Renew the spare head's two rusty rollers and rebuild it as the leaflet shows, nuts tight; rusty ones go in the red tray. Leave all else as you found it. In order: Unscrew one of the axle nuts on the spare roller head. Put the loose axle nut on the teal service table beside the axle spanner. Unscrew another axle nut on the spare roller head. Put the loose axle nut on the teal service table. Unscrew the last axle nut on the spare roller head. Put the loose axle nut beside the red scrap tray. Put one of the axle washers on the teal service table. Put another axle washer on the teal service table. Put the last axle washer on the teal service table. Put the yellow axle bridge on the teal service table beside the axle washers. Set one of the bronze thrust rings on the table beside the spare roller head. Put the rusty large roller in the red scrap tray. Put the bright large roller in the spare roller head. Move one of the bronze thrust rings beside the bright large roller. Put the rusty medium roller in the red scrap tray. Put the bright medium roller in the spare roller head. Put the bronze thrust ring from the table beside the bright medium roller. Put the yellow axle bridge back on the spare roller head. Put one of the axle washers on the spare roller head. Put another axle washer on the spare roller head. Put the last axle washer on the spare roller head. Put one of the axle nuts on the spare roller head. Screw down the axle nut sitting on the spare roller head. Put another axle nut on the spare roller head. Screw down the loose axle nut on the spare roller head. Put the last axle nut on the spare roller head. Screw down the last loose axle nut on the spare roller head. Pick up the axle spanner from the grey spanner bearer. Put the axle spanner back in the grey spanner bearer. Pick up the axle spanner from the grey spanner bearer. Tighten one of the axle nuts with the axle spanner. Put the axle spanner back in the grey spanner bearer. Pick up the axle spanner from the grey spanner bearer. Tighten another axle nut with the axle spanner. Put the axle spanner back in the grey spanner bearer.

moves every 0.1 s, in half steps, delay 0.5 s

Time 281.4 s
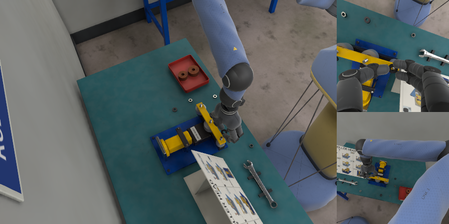C559 R532760377501600500549500413011t500480659i515509660m485517661e510633474

R504498499
hold
hold
hold
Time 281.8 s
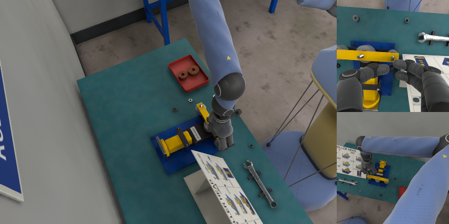C559 R527761373501600501540500408011t500480659i515509660m485517661e510633470

R519500509
R533504518
R526508513
R510510502
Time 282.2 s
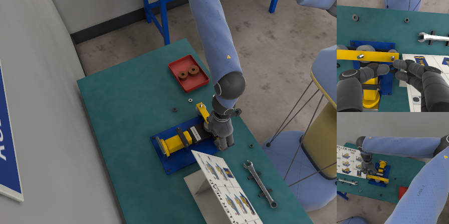C559 R527761373500600500540500409011t500480659i515509660m485517661e510633471

R505510497
R502512498i500499500
R502518498t500504498m500495497
R502524498e497514495
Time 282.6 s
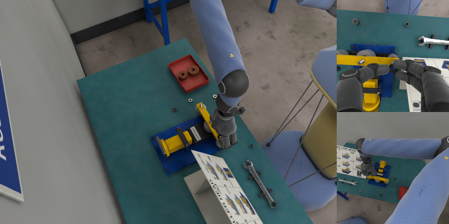C559 R532762375500600500540500409011t500480659i515509660m485517661e510635472

R502514498e499508496
hold
hold
hold
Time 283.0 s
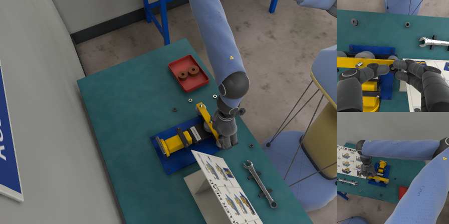C559 R532766375500600500540500409011t500480659i515509660m485517661e509637471

Rt500502499m500497499
R502496498t500499500m500499500
Rt500498500i500502500m500502500
R502496498t500497500i500503500m500503500
Rt500496500i500506500m500505500
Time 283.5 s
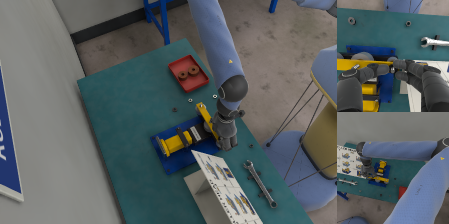C559 R532768375500600500540500409011t500480659i515509660m485517661e509638470

Rt500495500i500513500m500506500
Rt500497499
Rm500502499
R502494500
